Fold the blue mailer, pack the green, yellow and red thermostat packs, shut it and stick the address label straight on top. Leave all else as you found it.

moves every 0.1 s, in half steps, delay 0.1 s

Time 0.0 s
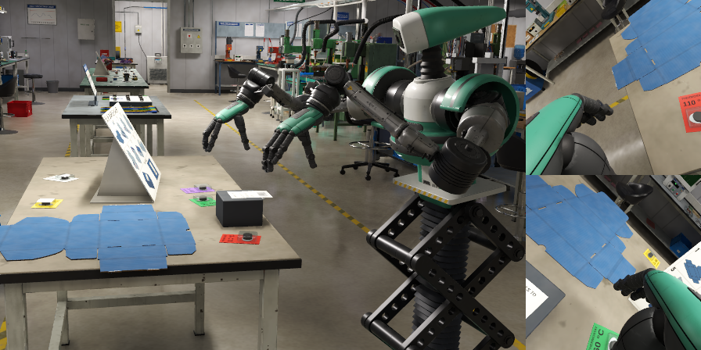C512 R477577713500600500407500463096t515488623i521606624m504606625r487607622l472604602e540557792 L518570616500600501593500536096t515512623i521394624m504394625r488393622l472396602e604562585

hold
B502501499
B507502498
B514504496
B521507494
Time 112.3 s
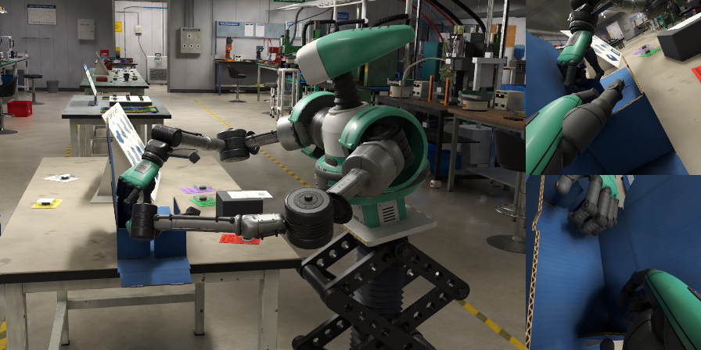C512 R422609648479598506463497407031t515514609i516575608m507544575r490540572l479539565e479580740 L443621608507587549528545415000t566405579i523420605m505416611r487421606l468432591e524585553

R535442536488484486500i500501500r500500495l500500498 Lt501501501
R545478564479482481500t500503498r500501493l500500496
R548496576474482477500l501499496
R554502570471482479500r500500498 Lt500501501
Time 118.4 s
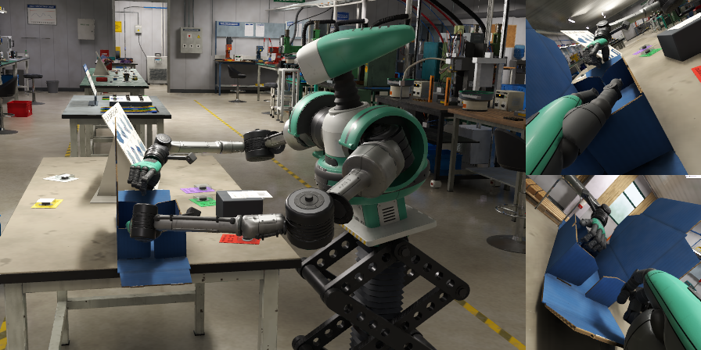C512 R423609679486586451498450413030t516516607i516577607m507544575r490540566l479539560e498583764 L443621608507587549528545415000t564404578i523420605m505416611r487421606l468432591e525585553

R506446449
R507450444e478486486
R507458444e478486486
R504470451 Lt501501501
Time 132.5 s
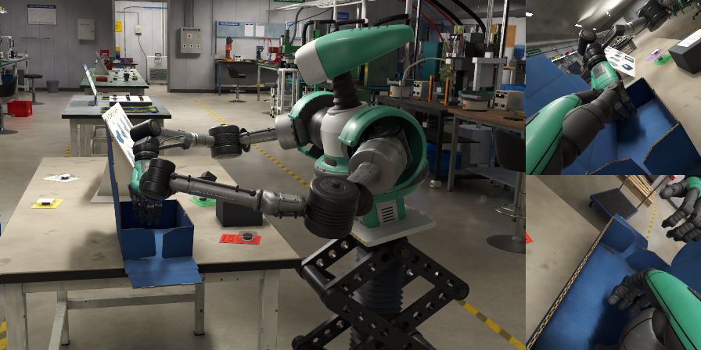C512 R435612640497600501525502403052t515513625i522580625m504580625r487581621l472583609e474577729 L445597595491588546526547416000t564404580i523420605m505416611r487421606l468432591e534576543

R501536502
R501518502
L500500500
R500502500i499501500
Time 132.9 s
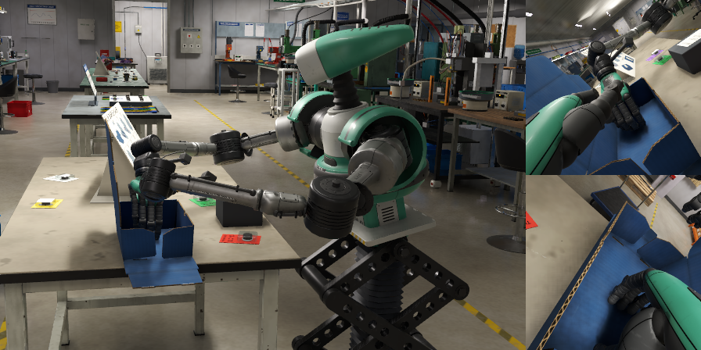C512 R435620640497600500525501403052t515513625i522579625m504580625r487581621l472583609e476580730 L445597595491588546526547416000t564404580i523420605m505416611r487421606l468432591e534576543

hold
R500502500
hold
Ri500501500 L502498499
L503496500
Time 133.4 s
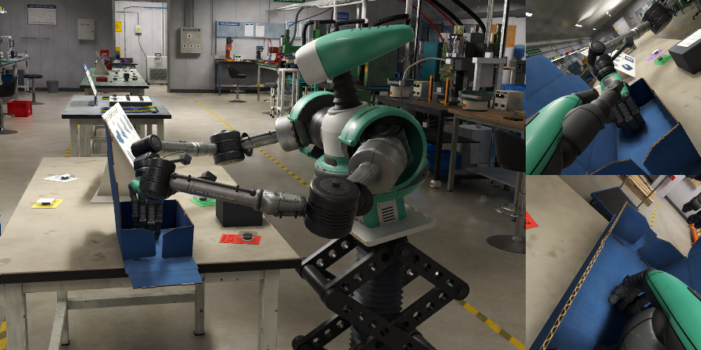C512 R435620640497600500525501403053t515513625i521580625m504580625r487581621l472583609e476580730 L445597595491588546526547416000t564404580i523420605m505416611r487421606l468432591e534576543

L506496501
hold
hold
hold
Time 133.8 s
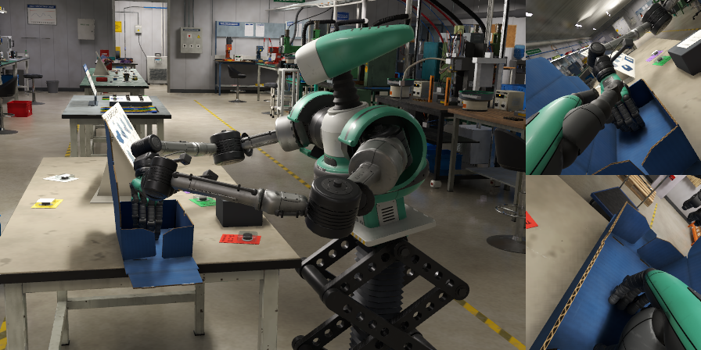C512 R435620640497600500525501403053t515513625i521580625m504580625r487581621l472583609e476581730 L446596595491588546526547416000t564404580i523420605m505416611r487421606l468432591e535575542

hold
Ri501501500 Lt507509506i499498507m500504499r500501499
Lt512535523i496490516m500519492r501511496l500504499
Lt497566539i494481518m500532481r501525486l503513495
Ri500501501 Lt460587538i494479510m501533470r503534469l507524484
Lt443573522i497488503m500521474r503526467l508524475
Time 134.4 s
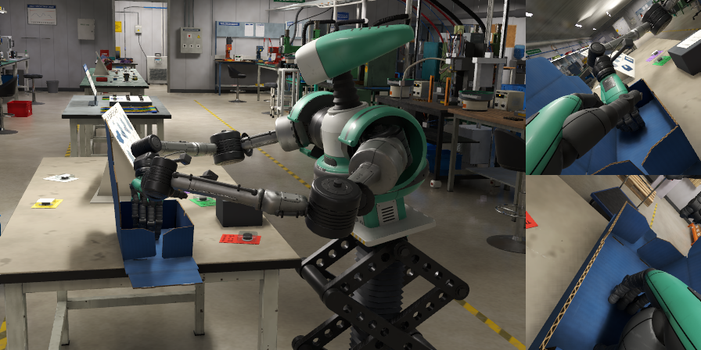C512 R435620640497600500524501403053t515513625i521580625m504580625r487581621l472583609e476581730 L445596595491588546526547416000t575436602i520407621m506435603r487434601l469437589e535575542

Lt458545505i498495500m501509483r502513476l508515477
Ri500501500 Lt481521497i498499500m501503492r501504491l506505487
Lt490508498r500501496l502501494
R500504500 Ll501500496
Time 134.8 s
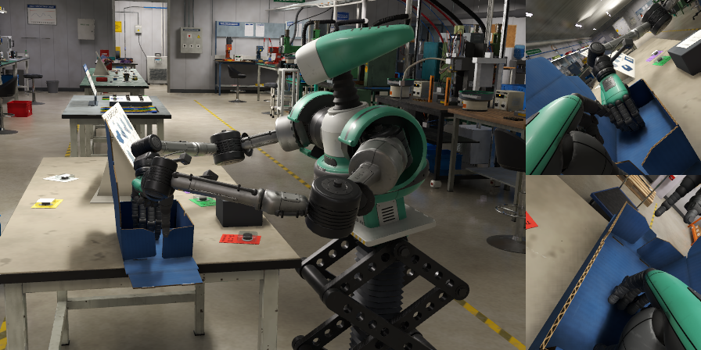C512 R435619640497600500525501403053t515513625i521580626m504580625r487581621l472583609e476580730 L446596595491588546526547416069t522509624i517394624m506456576r490460568l477461563e535575542

R500508500
R500514500
R501520502i500501500 Ll501500500
R501526502 L497500500
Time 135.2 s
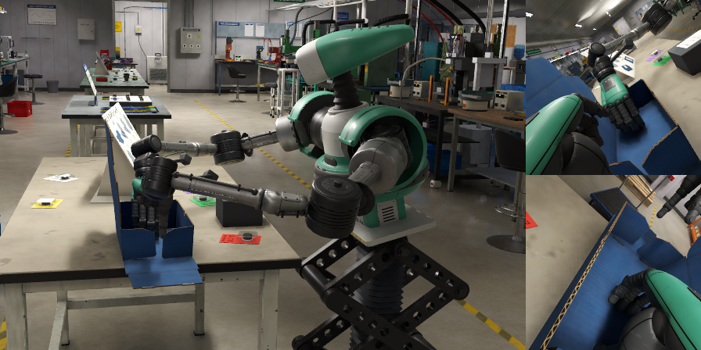C512 R435620640497600499525500403053t515513625i521580625m504580625r487581621l472583609e476581730 L446596595491588546526547416071t515512623i515394624m506457574r490460566l478461559e535575542

R500530503504500499500
R500534503t501501500
R500536503
Ri500503501
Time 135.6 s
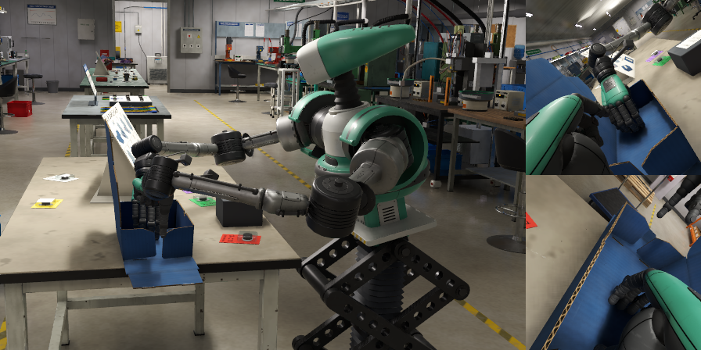C512 R435620639496600499524500403053t514512624i521579625m504580625r487581621l472583609e476581730 L446596595491588546526547416071t515512623i515394624m506457574r490460566l479461560e535575543

R499538506t502502500
Rt502503500
Ri501504501
R500538503
hold
Rt502503500
Ri501504501 L497502495t500492502i500503501
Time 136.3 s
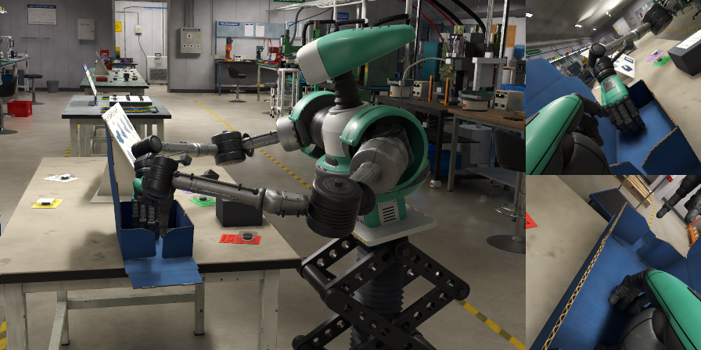C512 R435620640497600499524499403053t514512624i521579625m504580625r487581621l472583609e476581730 L446596595491588546526547416071t515512623i515394624m506457574r490460566l479461560e535575543

Rt503504501 L500502486497500500500t500487502i500508502
L502502472492500499500t500485500i500511502
Ri501505501 L504504461489500498500t500489496i500512500
L507506454489500498500t500491491i500511495
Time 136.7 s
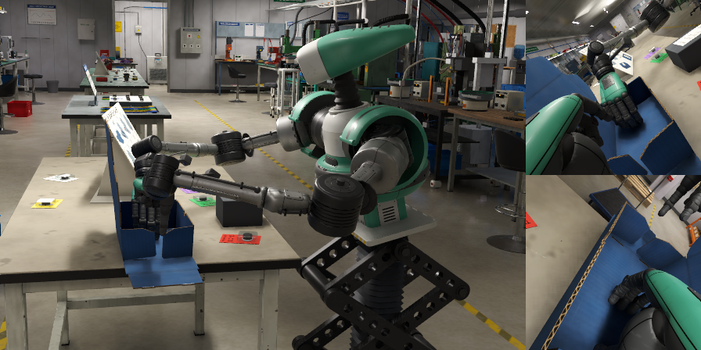C512 R435620640496600499524500403053t515512624i521580625m504580625r487581621l472583609e476581730 L447596591491590543526544414052t515498624i515404626m506457574r490460566l479461560e535575542

Rt503504500 L506510449489500498500t501489483i500510489
Rt503505500 L507514447490500500500t501491486i501511483
L508520445492500499500t500495492i500507489e515490490
L510524444493500500500t499498497i500503493
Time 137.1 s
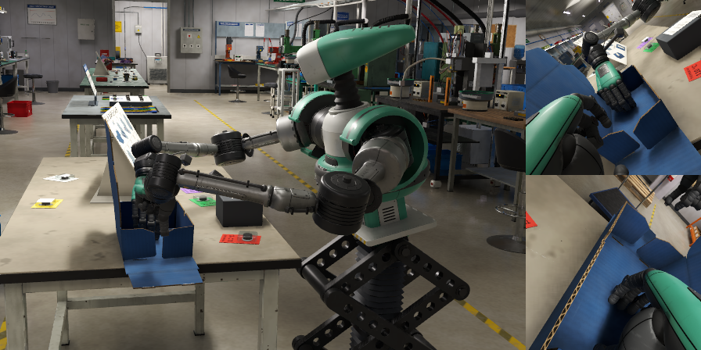C512 R435620640496600499524500403053t515513624i521580625m504580625r487581621l472583609e476581729 L449598581491593536526537411031t516485608i516420611m506457574r490460566l479461560e538573540

L508528445t500498499i500501500
Ri500505501 L507532451t500494499i500505500m500500498r500499498l500500498
Ri500505502 L508540455503500500500t500499500i500501500m501500500r500499500l500501500
L507544461506500501500t500501500i500500498m500500501
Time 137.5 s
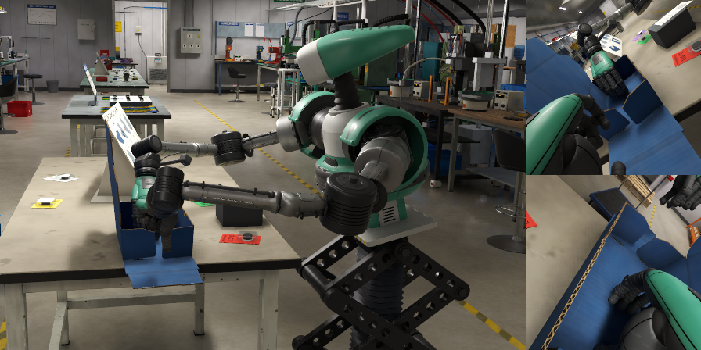C512 R435620640496600499524500403053t515513624i521580625m504580625r487581621l472583609e476581730 L452604570490594534526535410025t516481607i516424609m506457573r490460565l479461559e540573539

L504548468511500502500m500500501r500500501l500500501
R500540503i500506501 L503546476514500502500i500499499
L500542483514500502500
L499532488512500504500
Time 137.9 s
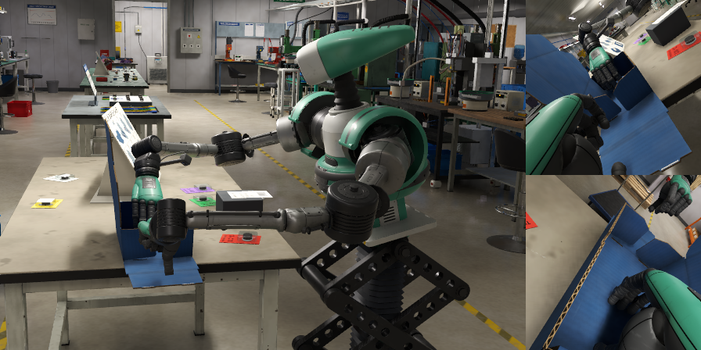C512 R435620640497600498525499403052t515514625i521579626m504580625r487581621l472583609e476582730 L454613564488590542525543413028t516483607i516423607m506457574r490459566l478461560e542577539

Ri501507500 L495522493
hold
hold
L496502498
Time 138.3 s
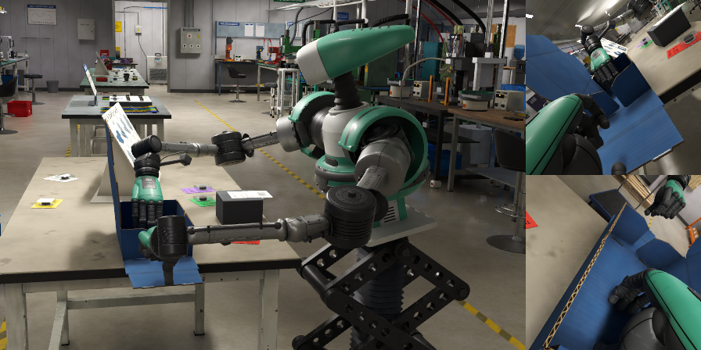C512 R435620640497600498525499403051t515514624i521580626m504580625r487581621l472583609e476581730 L454616564487588545524547415028t516483607i516423607m506457574r490459566l478461560e541580540

Ri500506500
hold
Rt502503500 L494504499
L492506499
Rt502502500
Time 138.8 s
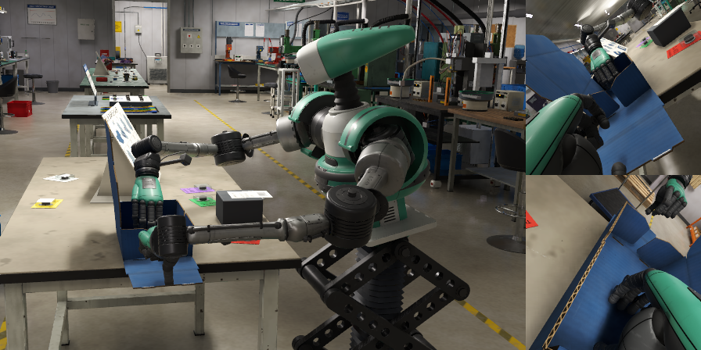C512 R435620640496600499525500403052t515514624i521581625m504580625r487581621l472583609e476581730 L454616563487588545524547415028t516483607i516423607m506457574r490459566l478461560e541580540

hold
hold
L496522498503500500500
L494542499504500499500
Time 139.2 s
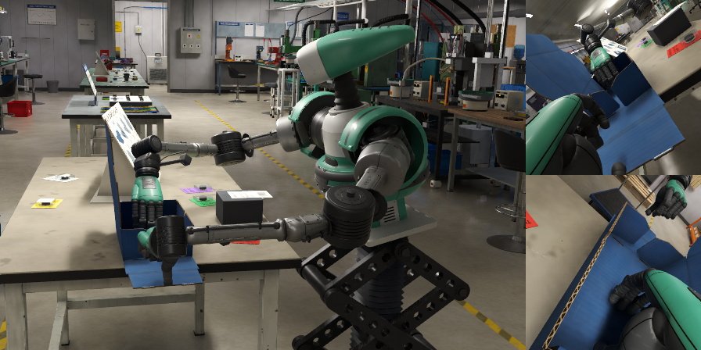C512 R435620640496600499525500403052t515514624i521580625m504580625r487581621l472583609e476581730 L453616563487588545524547415028t516483607i516423607m506457574r490459566l478461560e541580540

Rt502502500 L492550506504500499500e490514510
L490542514506500501500e491510509
Rt502502500 L488524525
L486508532
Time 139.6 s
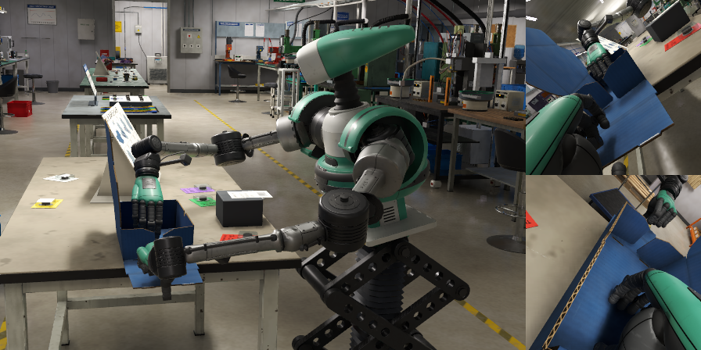C512 R435620640497600499525500403052t515514624i521580625m504580625r487581621l472583609e476581730 L452625566486586549524550417028t516483607i516423607m506457574r490459566l478461560e539582542

Rt502501501 L486486529
L489468520
L490454514
Ri501506501 L491448519
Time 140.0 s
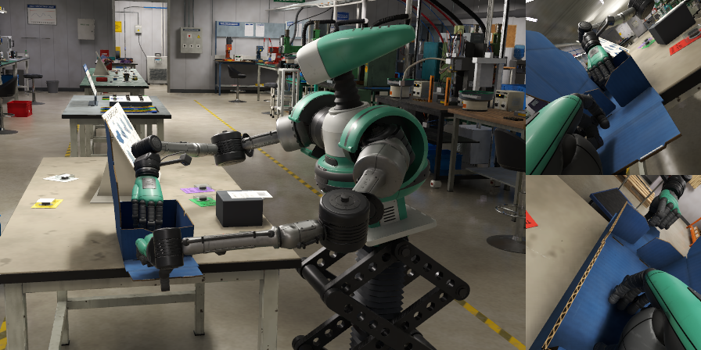C512 R435620640496600499525500403052t515514624i521580625m504580625r487581621l472583609e476581730 L451620571486586548524550417029t516483607i516423607m506457574r490459566l478461560e539582542

L488446528
L485444538
L481440543
L482440544e490478497
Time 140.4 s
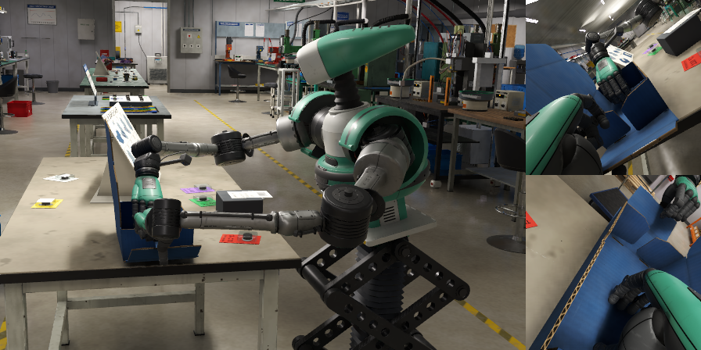C512 R435620640496600499525500403052t515514625i521580625m504580625r487581621l472583609e476581729 L449608578486586548524550417029t516484607i516423607m506457574r490459566l478461560e540579541

Rt502501500 L481442550
L479448554
L479456554
L482468547
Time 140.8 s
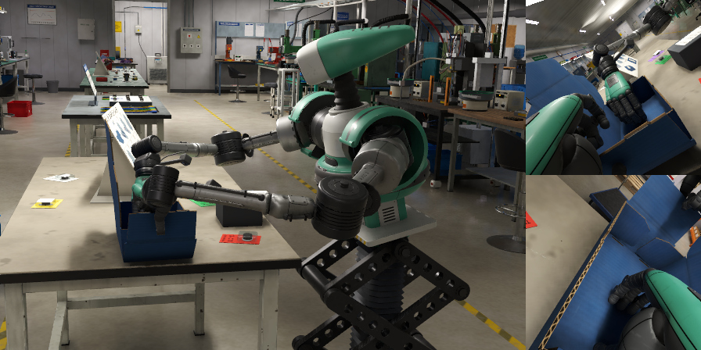C512 R435620640496600499525500403052t515513624i521580625m504580625r487581621l472583609e476581730 L446596588487587548524550417029t516484607i516423607m506457574r490459566l478461560e537576541

Ri500507501 L486482529
hold
hold
hold
Ri500507501
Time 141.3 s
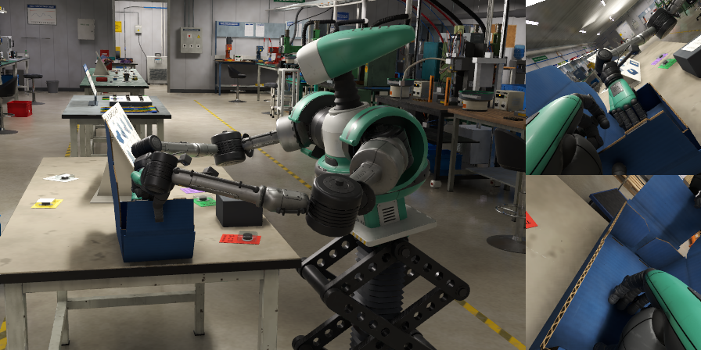C512 R435620640497600499525499403052t515514624i521580625m504580625r487581621l472583609e476581730 L444592594486586548524550417029t516484607i516423607m506457574r490459566l478461560e535575542

hold
Rt502500500
Lt500499499
L494506499
hold
L494504499
Ri501508501 L497506495
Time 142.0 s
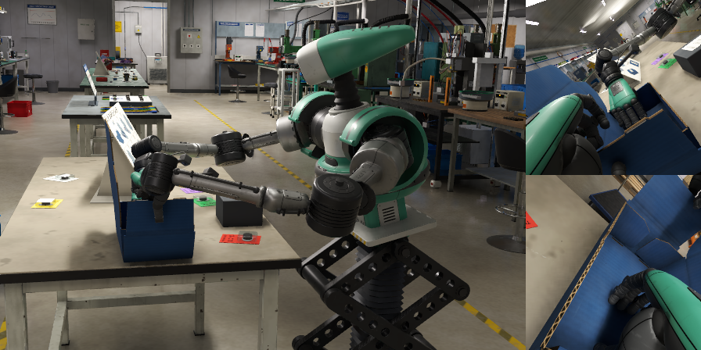C512 R435620640497600498525499403052t515513624i521580625m504580625r487581621l472583609e476581730 L444592594486586548524550417028t516483606i516423607m506457574r490459566l478461560e535575542

L502520474497500500500t500501500
Rt501500501 L509532450493500497500
L517532427489500495500e518490487
L521522412487500495500e520482486
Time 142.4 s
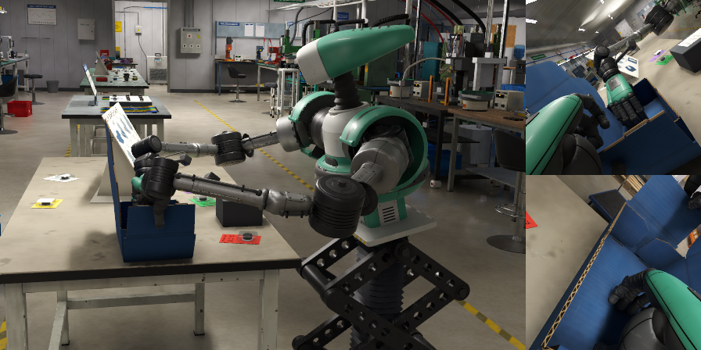C512 R435620640497600498525499403052t515514624i521580626m504580625r487581621l472583609e476581730 L446595589487588546524548416028t516483607i516423607m506457574r490459566l478461560e536575541

L525510404481500494500e519476485
Ri500509500 L528506404475500493500
L531502405471500491500
L532498409469500490500
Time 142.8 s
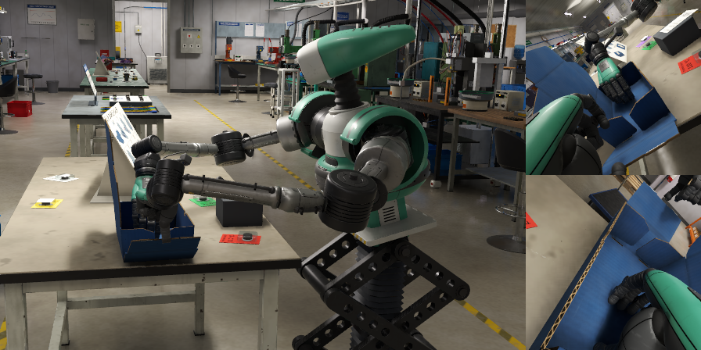C512 R435620640497600498524499403052t515514625i521580626m504580625r487581621l472583609e476581730 L452598569490593534526536410029t516483607i516423607m506457574r490459566l478461560e541571538

L528498422470500489500
L520500437474500491500
L509502464485502493500
hold
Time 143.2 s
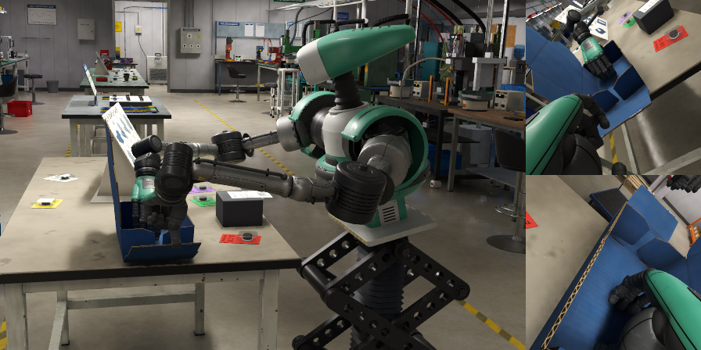C512 R435620640496600499525500403052t515514625i521580625m504580625r487581621l472583609e476581730 L459597552495599515528515405029t516483607i516423607m506457574r490459566l478461560e543567537

Rt502499500 L496504498499500498500
hold
hold
Rt502499500
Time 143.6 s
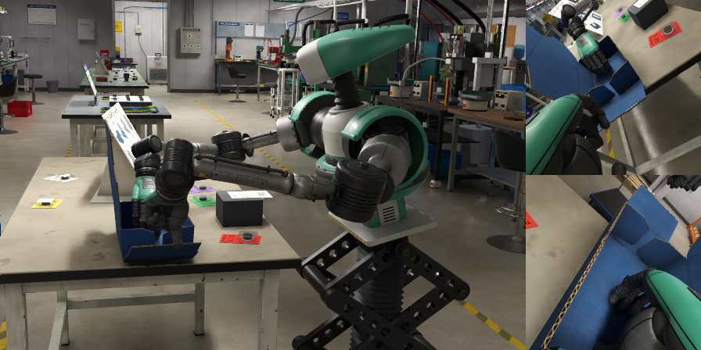C512 R435620640497600499525499403052t515514624i521580625m504580625r487581621l472583609e476581730 L460597550497599512527512405029t516483607i516423607m506457574r490459566l478461560e543566536

Ri501509500 Lt501502504i500497506m500500504r500501501
Rt502498500 Lt503509512i500488514m499497520r500503512l501501504
Lt500518516i502478516m498475542r499491538l501500525
Lt496523512i504477509m498451544r495456553l497477546
Ri501509501 Lt498519505i505486503m499443528r498432540l492442539
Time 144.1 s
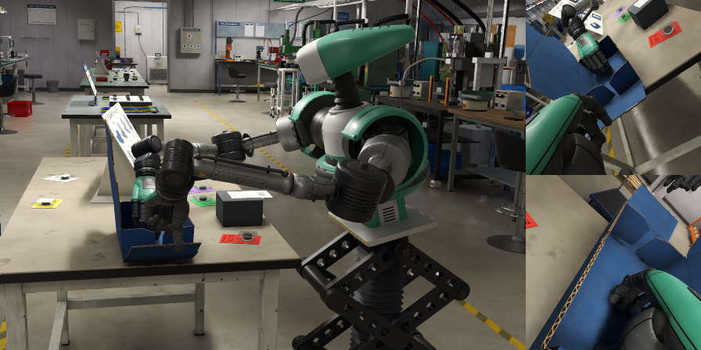C512 R435620640497600499525500403052t515514624i521580625m504580625r487581621l472583609e476581730 L460597550497599512527513405047t518492619i516409622m505453597r490462582l480463568e543566536

Lt500511500m500466510l492437516
Rt501498501 Lt500504499i502499500m500481500r501477501l496462498
Lr500492498l500486495
Lr500496499l501496498
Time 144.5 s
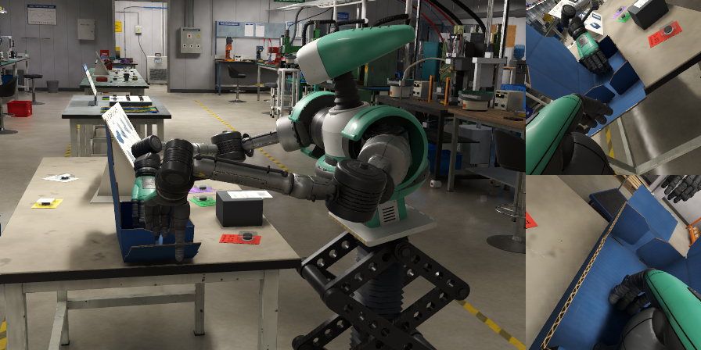C512 R435620640497600499525499403052t515513624i521580625m504580625r487581621l472583609e476581730 L460597550497599512527513405096t516511623i521395624m504399626r488397623l471402605e543566536

Lt500501500m500498500
Ll500497498
hold
L494504499l500499499
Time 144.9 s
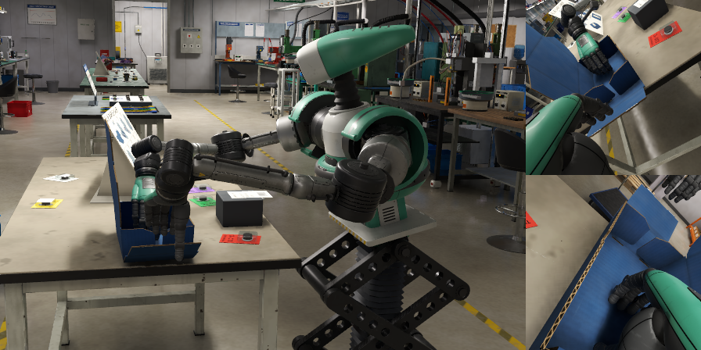C512 R435620640496600499524500403052t515514624i521580625m504580625r487581621l472583609e476581730 L460597550497599512527513405096t515513623i521394624m504394625r487393622l472397603e543566536

Ll500501501e493518505
Ri500509501 Le491530509
Le490532510
Ll500499500e488530511
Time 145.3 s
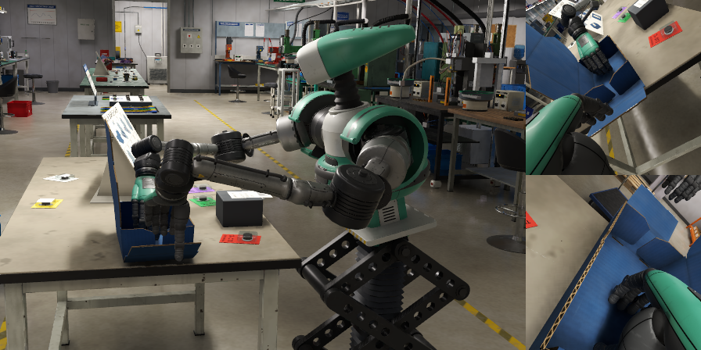C512 R435620640496600499525500403052t515514624i521580625m504580625r487581621l472583609e476581730 L459597550497599512527513405096t515513623i521394624m504394625r487393622l472397603e542569537

Le486532512
Le488526511
hold
Ri501510501 L494502499
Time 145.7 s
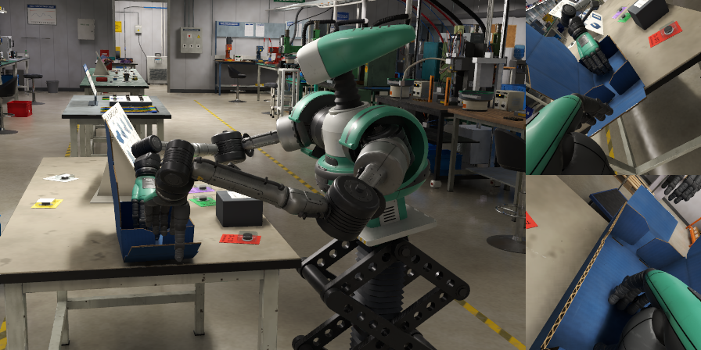C512 R435620640497600499525499403052t515514624i521580625m504580625r487581621l472583609e476581730 L459597550497599512528513405096t515513623i521394624m504394625r487393622l472397603e540576540

Rt501497500
hold
hold
L494524502503500500500t500496501i500509501m500505500r500504500l500504502
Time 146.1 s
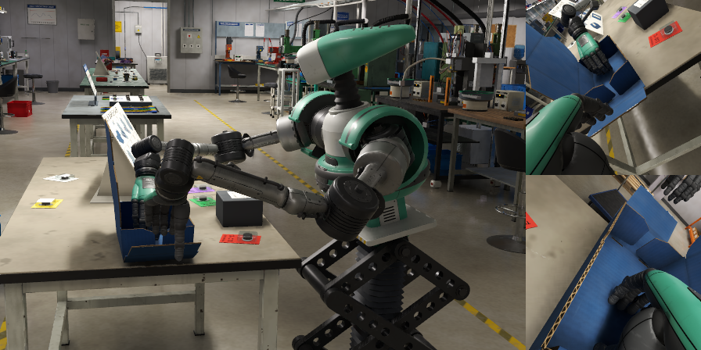C512 R435620640497600498525499403052t515513624i521580626m504580625r487581621l472583609e476581730 L459597550497599512527513405096t515513623i521394624m504394625r487393622l472397603e540576540

L493544505506500501500t500490501i500514501m500510500r500510500l500509504
Rt501497501 L492560510512500504500t500489501i500515501m500512500r500512500l500511505
Ri501511500 L491562516518500505500t500487500i500512500m500512500r500512500l500511503
L488548525526500506500t500487500i500505500m500512500r500512500l500506501
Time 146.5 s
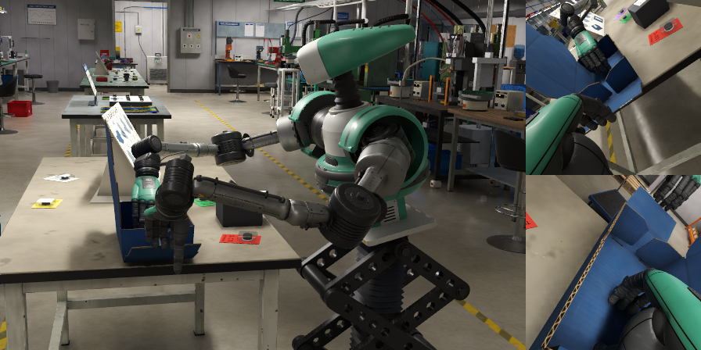C512 R435620640497600498524499403052t515513624i521580626m504580625r487581621l472583609e476581730 L459606552494598518527519406078t515502624i521410625m504408625r488406622l473409609e541579540

L484530536533500509500t500489500i500505500r499505500l500504500
L480512551532502507500t500494500m500500501r499503500
Ri501513500 L476500563526502506500m500494502r500502500
Rt501499500 L473486570518502505500i500490501m500493502
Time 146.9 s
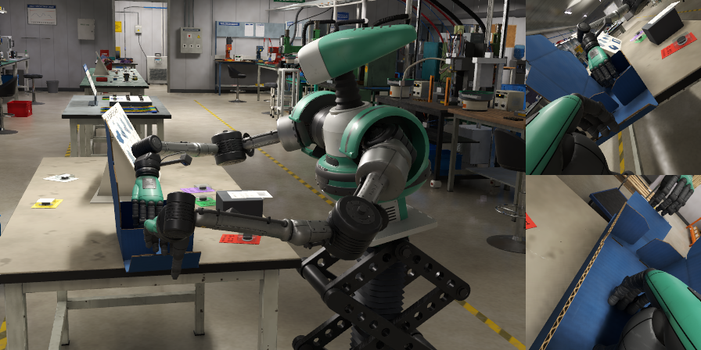C512 R435620639496600499524500403052t515512625i521578625m504580625r487581621l472583609e476581729 L457609560489591539526541412052t515490624i521425625m504422624r487415622l473415609e543585542

Ri501513500 L473482570514500502500i500489501m500493502
L473484570510500500500i500492500m500495501
Rt501497500 L475484569508500501500
L476488570507500503500i500501500m500499500e491510509
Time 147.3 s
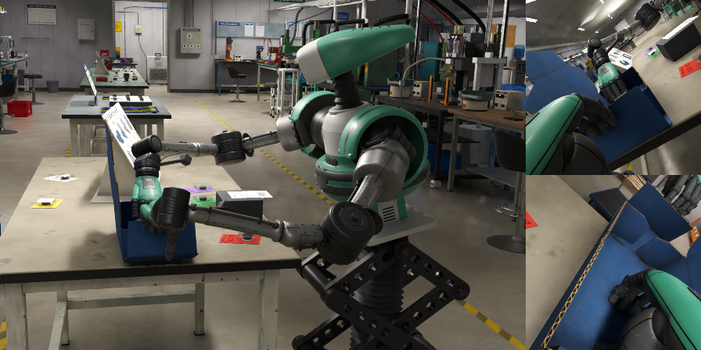C512 R435620640496600499524500403051t515514625i521581625m504580625r487581621l472583609e476581730 L452604574487587548524550417060t516490624i521414626m504414626r488416622l473415609e541589545

L475490572507500503500i500502500m500502500e488508511
Rt501496500 L475494572506500501500i500503500m500503500e483510514
L473498570504500499500e483512517
L475504572500500500500i500501500m500501500
